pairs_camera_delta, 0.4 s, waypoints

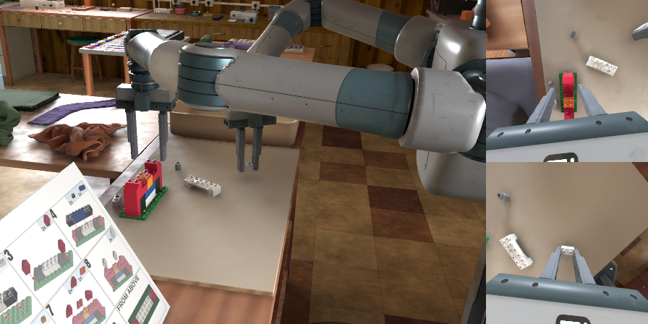R 13 10 1287, -4 92 40, 93 -11 35, 30. L -227 -19 1164, -3 91 41, 100 6 -5, 58. Base. Camera 580, 3 -91 -41

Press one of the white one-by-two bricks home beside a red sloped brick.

R: position x=-102 y=-30 z=-70 rotation rx=-0.1 ry=+13.0 rz=+5.5 grip=-10 | L: position x=-52 y=+19 z=-79 rotation rx=+1.7 ry=-48.3 rz=-21.4 | base forward=+0 left=+0 turn_left=+0.0
